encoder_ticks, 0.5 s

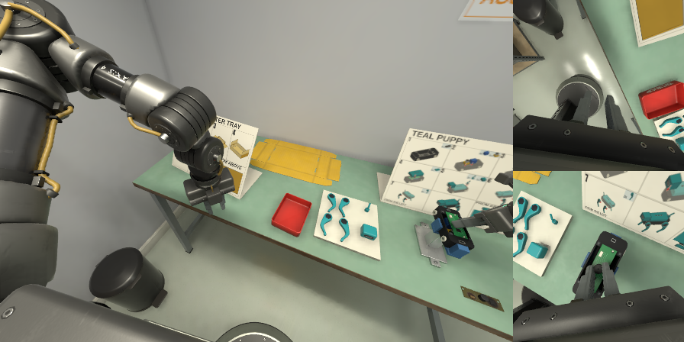R joints 102 72 -103 96 -64 5 -94, 538 -497 141, 34 19 -92, 49 -87 0, 15. L joints 121 28 -115 136 -66 9 53, 402 200 182, 6 2 -100, 63 -78 2, 25. Torso joints 706. Base. Camera 131 19 607, 71 17 -68, 23 -97 0
3204,2867,872,3144,1315,2108,981,15,3422,2366,742,3592,1293,2153,2654,25,706,0,0,2048

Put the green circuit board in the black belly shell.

3199,2870,871,3152,1321,2098,983,30,3422,2366,742,3592,1293,2153,2655,25,706,0,0,2048
